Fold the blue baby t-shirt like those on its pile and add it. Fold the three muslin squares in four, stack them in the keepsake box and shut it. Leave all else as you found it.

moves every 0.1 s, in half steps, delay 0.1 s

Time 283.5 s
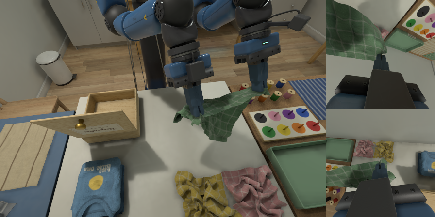C554 R520577303524579443408499461002e460561395 L564578322524579443592500539002e541572424

hold
hold
hold
hold
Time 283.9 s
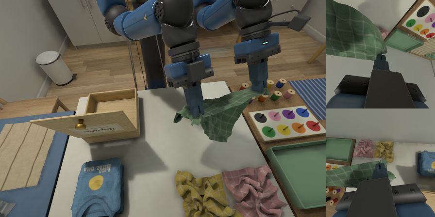C554 R520577303524579443408499461002e460561395 L564578322524579443592500539002e541572424

R530500500500490500500 L520502510500490500500
R560502499500480500500 L543502520500480500500
R582504498500478500500 L561504527500478500500
R592504498500478500500 L569506531500478500500
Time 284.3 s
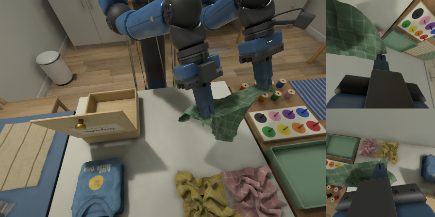C554 R528578303529579446412499452002e462559393 L570578325529579446588500547002e541572425

R593504500500476500500 L568506533500476500500
R584504501499476498500 L560504535500476500500
R563506500499476498500 L544506534500478500500
R541508501499478498500 L526510533500478500500
